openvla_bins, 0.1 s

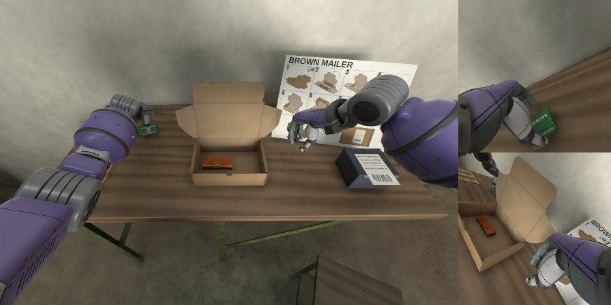R 200 -27 517, 0 67 75, -43 -67 60, 21, tips 15 29 125, 21 65 126, 4 64 125, -13 65 121. L -331 -116 729, -8 51 86, 35 82 -46, 65, tips 15 -7 125, 21 -86 126, 4 -87 125, -12 -87 122. Base. Head 0 48. Camera 1306, 0 -67 -74

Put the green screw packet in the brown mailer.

128 128 128 128 128 128 54 128 128 128 128 128 128 128 128 128 128 128 128 128 130 131 128 128 128 130 128 124 128 128 132 128 128 132 128 128 132 128 128 128 128 128 128
